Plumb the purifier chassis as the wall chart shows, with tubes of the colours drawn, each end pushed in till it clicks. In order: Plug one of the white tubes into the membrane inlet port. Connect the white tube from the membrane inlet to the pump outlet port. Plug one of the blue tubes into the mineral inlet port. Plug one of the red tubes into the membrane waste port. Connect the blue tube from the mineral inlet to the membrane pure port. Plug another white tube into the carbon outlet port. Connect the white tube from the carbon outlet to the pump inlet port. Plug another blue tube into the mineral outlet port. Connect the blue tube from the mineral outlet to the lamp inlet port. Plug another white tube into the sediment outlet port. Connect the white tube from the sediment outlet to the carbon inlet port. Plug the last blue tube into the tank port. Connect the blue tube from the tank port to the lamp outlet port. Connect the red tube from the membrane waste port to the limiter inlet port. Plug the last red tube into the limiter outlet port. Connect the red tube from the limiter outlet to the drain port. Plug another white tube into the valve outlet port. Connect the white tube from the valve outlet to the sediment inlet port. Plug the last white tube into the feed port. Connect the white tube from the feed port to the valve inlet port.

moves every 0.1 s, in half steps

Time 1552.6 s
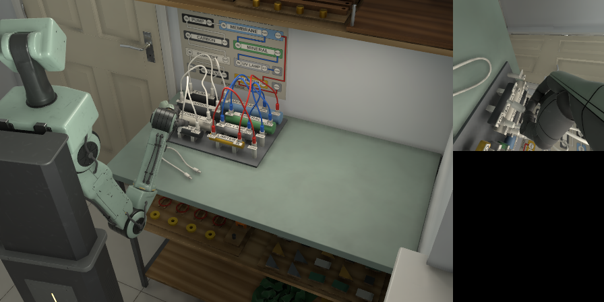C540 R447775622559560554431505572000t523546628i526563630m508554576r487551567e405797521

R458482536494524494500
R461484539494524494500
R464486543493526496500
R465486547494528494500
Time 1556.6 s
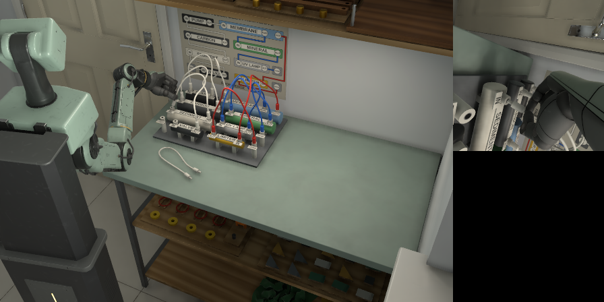C540 R441782671584553489496526596000t523546629i526562629m508554576r487551567e393771569

hold
hold
hold
hold
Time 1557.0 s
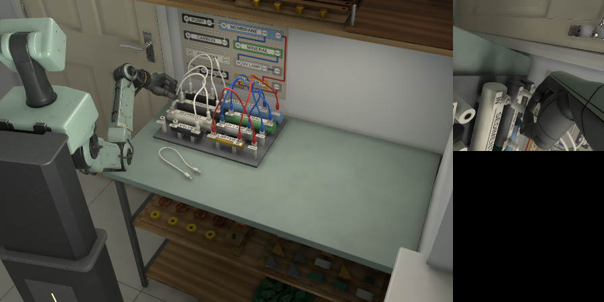C540 R441782671584553489496526596000t523546629i526562629m508554576r487551567e393771569

hold
hold
hold
hold
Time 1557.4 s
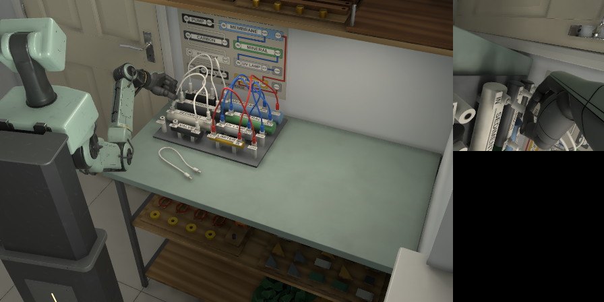C540 R441782671584553489496526596000t523546629i526562629m508554576r487551567e393771569

hold
R495500496506504489500
R489498494512508477500
R486498493514508471500
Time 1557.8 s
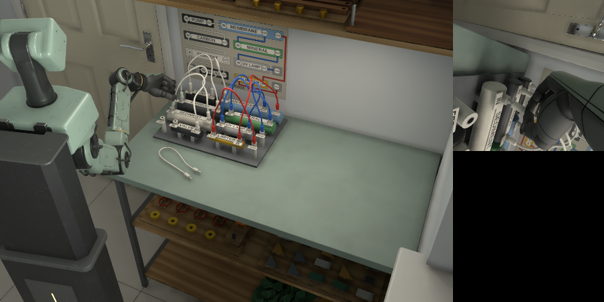C540 R440781670589545489502521598000t523546629i526562629m508554576r487551567e390773567

R486500493514508471500
R486500491514506471500
R486502491514506471500
R487502494514508471500
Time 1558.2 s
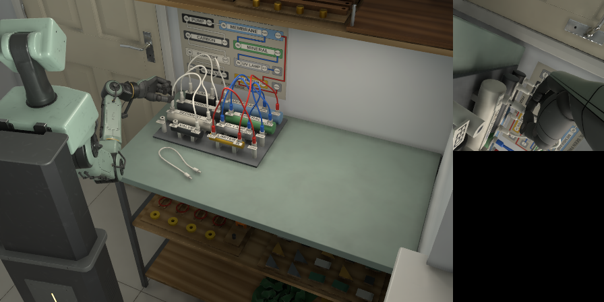C540 R437780668596527488510509599000t523546629i526562629m508554576r487551567e386778562

R487502495513508475500
R491502497509504492500
R497502497506500513500
R503500499503500522500
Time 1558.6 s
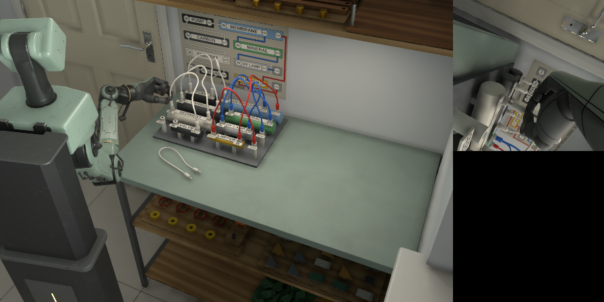C540 R436780667595527487513502599000t523546629i526562629m508554576r487551567e384779561

R502500501502502524500
R499502502502502524500
R500500500503500522500
R500500500501500515500
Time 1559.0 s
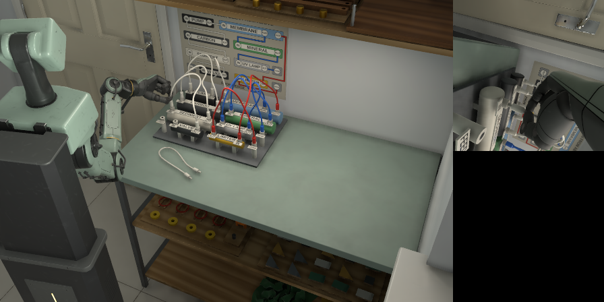C540 R436780667589543487513503599000t523546629i526562629m508554576r487551567e386777563

hold
hold
hold
R500508500
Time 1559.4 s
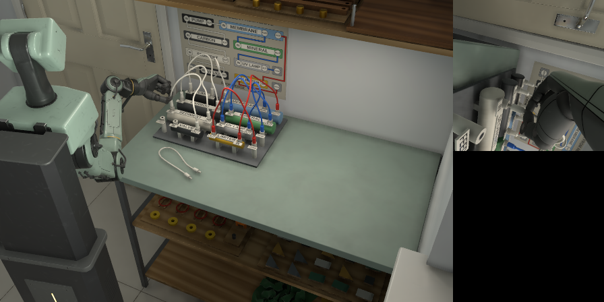C540 R435780667589544487513503599000t523546629i526562629m508554576r487551567e386777563

R500514500
R500522500
R500526500500500500500
R502528501
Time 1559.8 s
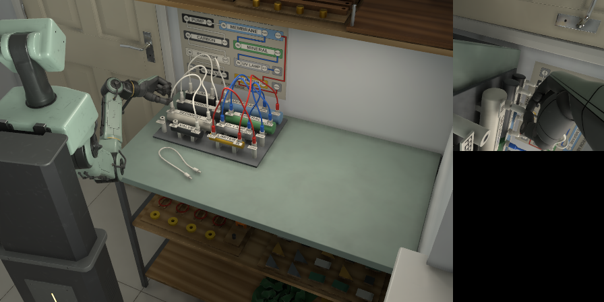C540 R436782667589544487513502599000t523546629i525562629m508554576r487551567e386777563

R504530501
R501528503
R498528499
R496530501
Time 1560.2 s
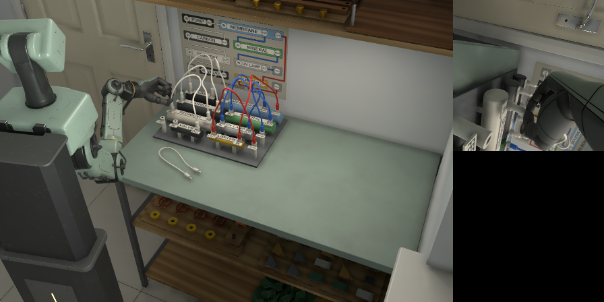C540 R436783667589544487513501599000t523546629i525562629m508554576r487551567e386778562

R496532501
hold
R498530499
R500522500
R498512499
R498506499
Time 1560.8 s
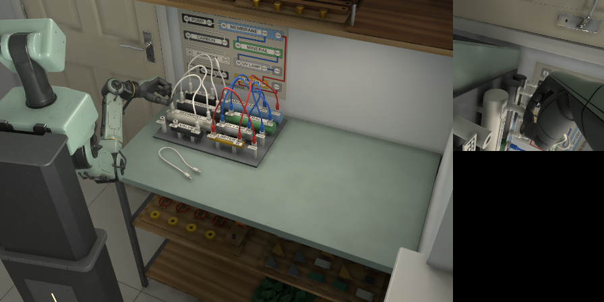C540 R436783667589544487513502599000t523546629i525562629m508554576r487551567e386778562

R498502499
hold
hold
Rt503521487i504482488m500500501r500500501
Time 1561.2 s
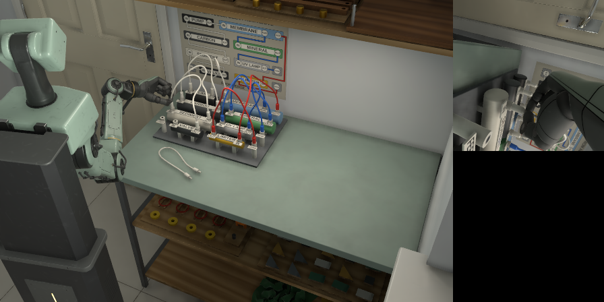C540 R436783667589544487513503599000t523546629i526562629m508554576r487551567e386778562

Rt501509493i501495495m500499506r500498505
Rt500494499i499510500m500500508r500500508
Rt499488500i498515501m500499507r500498510
Rt499487502i498515502m500500504r500498507
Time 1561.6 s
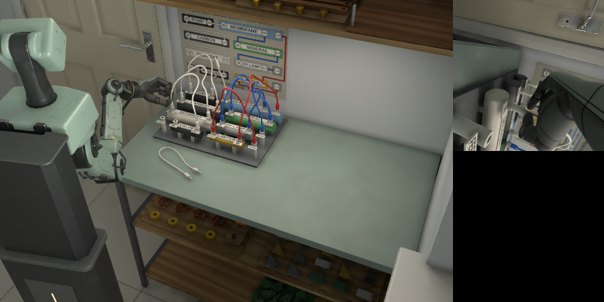C540 R435783667589544487513503599007t522538628i524574630m508553584r487549577e386778562

Rt500492501i499508501m500500503
Rt500498500i500501500m500500505
Rt500501500
Rt500501500
hold
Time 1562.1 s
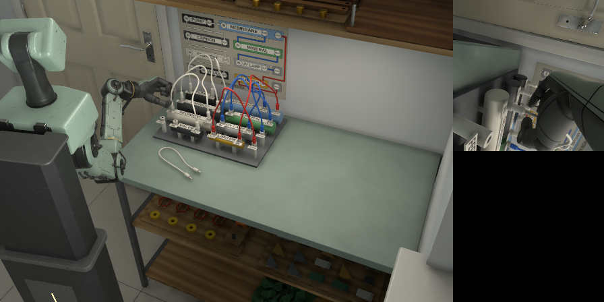C540 R435783667589544487513503599012t522534629i523578630m508553589r487548579e386778562

R497498501
R491494501
R485490501
R481488500499498502500
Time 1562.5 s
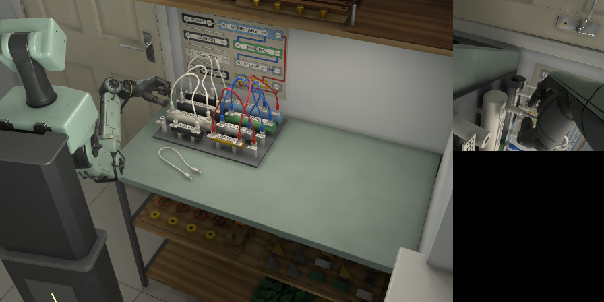C540 R433782667589544487513503599012t522534629i523578630m508553589r487548579e385777563

R478486497495496502500
R472482490492494504500
R469480479488490504500
R474484466485484507500
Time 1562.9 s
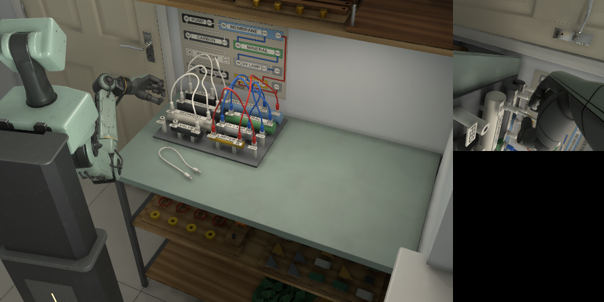C540 R427778664588546490506510599012t522534629i523578630m508553589r487548579e384778562

R485490452482480509500
R497496442478476509500
R506502434478472509500
R513506432478472507500
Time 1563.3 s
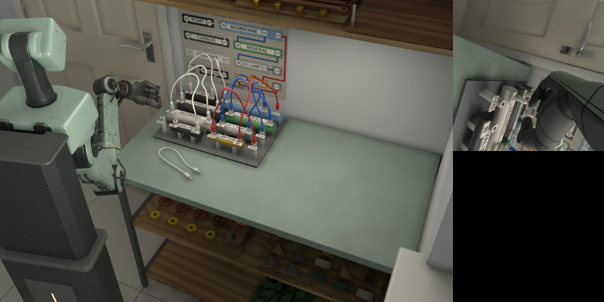C540 R426777652586551501485525596012t522534629i524578630m508553589r487548579e386784554

R518510430479472506500
R521512431479470506500
R523514432481468506500
R528514431484468505500
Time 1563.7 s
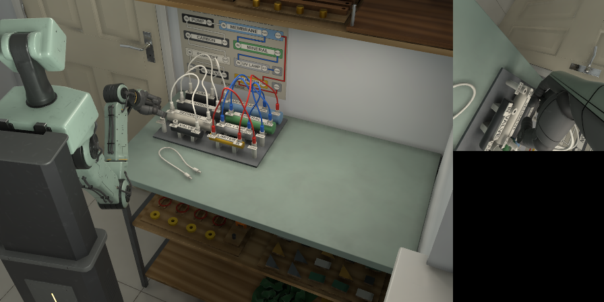C540 R430780637582555514461536585012t522534629i524578630m508553589r487548579e392790544

R528516431484468503500
R528516431484468503500
R530516432485466501500
R532518433487466502500
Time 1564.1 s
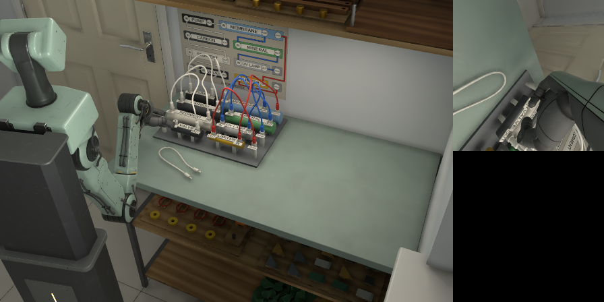C540 R435783623576558530440544567012t522534629i524578630m508553589r487548579e397795533

R532520433487466502500
R532518433489466501500
R532520433492464499500
R532524433492464497500
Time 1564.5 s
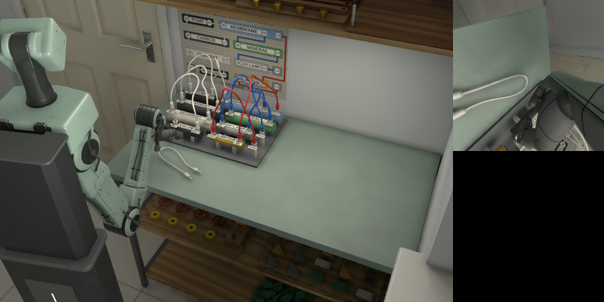C540 R441788609566560546425548545012t522534629i524578630m508553589r487548579e401798522

R531526435492466497500
R530526438494468498500
R527528446495472496500
R521530457497476497500
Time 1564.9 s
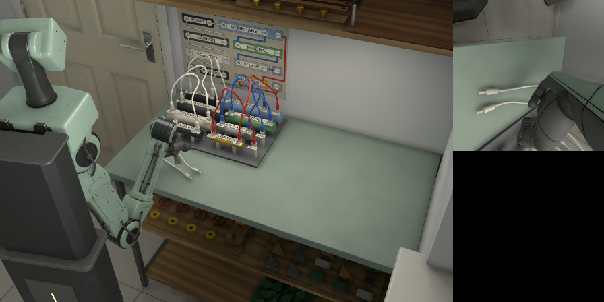C540 R447793597555560558418551524012t522534629i524578630m508553589r487548579e402799513

R515532469497484497500
R511532480
R506524489498498499500
hold
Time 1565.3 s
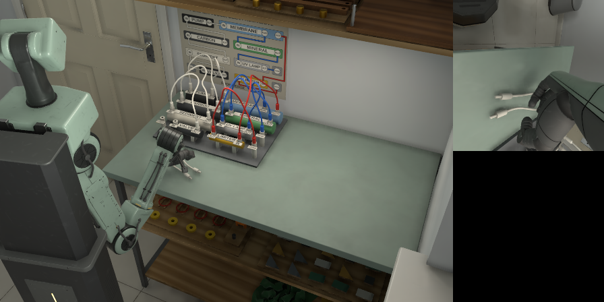C540 R448799593552560561417552519012t522534629i524578630m508553589r487548579e399800508

hold
hold
R500498500
R500492500e500492500
R500482500e500482500
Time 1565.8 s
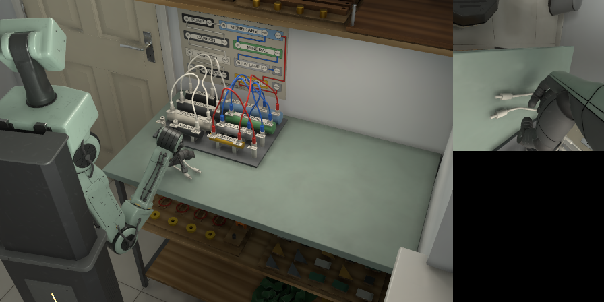C540 R448798593552560561417552519012t522534629i524578630m508553589r487548579e399800508

R500472500e500472500
R500464500e500464500
R500458500e502458501
R500452500e503458503
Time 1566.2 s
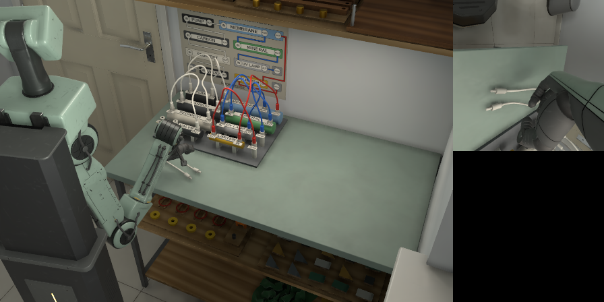C540 R448790593552560561417552519012t522534629i524578630m508553589r487548579e400792508

R500450500e504458506
R500456500e501458503
R500460500e498458499
R500458500e500458500
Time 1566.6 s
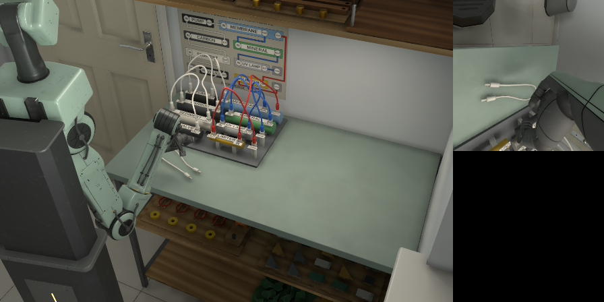C540 R448780593552560561417552519012t522534629i524578630m508553589r487548579e400783509

R500458500e500458500
R500460500e498460499
R500458500e500460500
R500460500e500460500
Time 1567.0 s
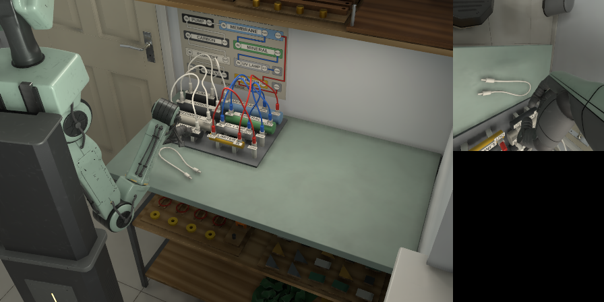C540 R448771593552560561417552519012t522534629i524578630m508553589r487548579e400774509

R500462500e499460497
R500460500e499460497
R500456500e500458500
R500456500e500458500
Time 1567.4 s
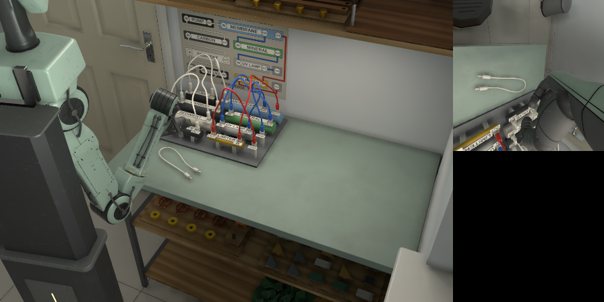C540 R448762593552560561417552519012t522534629i524578630m508553589r487548579e400765509

R500460500e499458497
R500458500e500458500
R500458500e500458500
R500460500e499458497
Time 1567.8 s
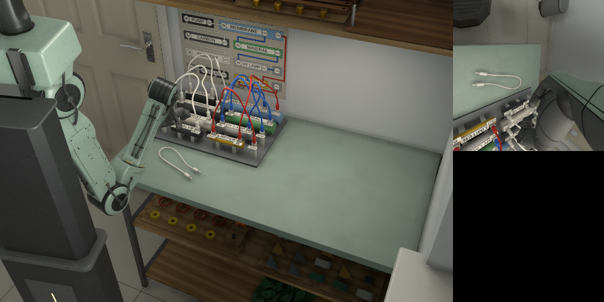C540 R448752593552560561417552519012t522534629i524578630m508553589r487548579e400755509

R500460500e499458497
R500456500e500458500
R500456500e500458500
R500458500e498458499
